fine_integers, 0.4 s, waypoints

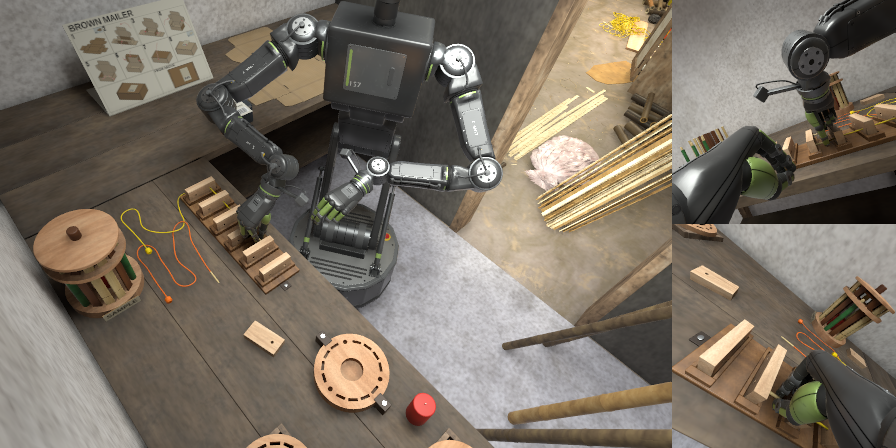R 528 -216 38, 2 1 -100, 81 -58 1, 0, tips 15 36 125, 17 52 126, 7 44 74, -10 40 66, -21 39 59. L 448 -66 77, 41 -49 -77, -76 28 -58, 0, tips 16 -41 124, 24 -50 125, 6 -50 125, -10 -41 60, -22 -40 55. Base. Camera 1202 59 1001, -63 -6 -77, -20 97 9
52847,-21619,3802,-27942,-14309,-306,0,1487,3585,12529,1656,5157,12556,651,4398,7414,-973,3994,6563,-2120,3912,5925,44794,-6607,7671,-15103,24393,-10253,0,1555,-4148,12363,2359,-5025,12538,589,-4962,12457,-964,-4121,6024,-2156,-4009,5451,0,0,0

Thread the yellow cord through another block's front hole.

53623,-20388,3964,-27736,-14201,-973,0,1494,4224,12434,1666,4898,12502,651,4395,7302,-973,3994,6464,-2085,3922,5856,44889,-6499,7714,-15237,24506,-10157,0,1590,-4346,12245,2331,-4860,12480,655,-4846,12487,-968,-4125,6028,-2099,-3994,5361,-8,-2,1
